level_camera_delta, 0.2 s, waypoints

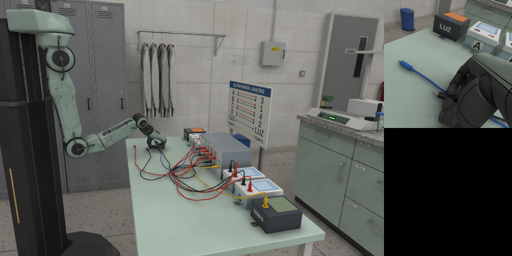R -207 529 1507, -16 93 32, 89 0 45, 0, tips 22 44 128, 25 70 130, 8 52 88, -13 48 78. Base. Camera 528, 1 25 97, 100 -3 0

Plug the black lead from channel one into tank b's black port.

R499502500500500500501t501502499i500497499m500500496r500500496 B500500500
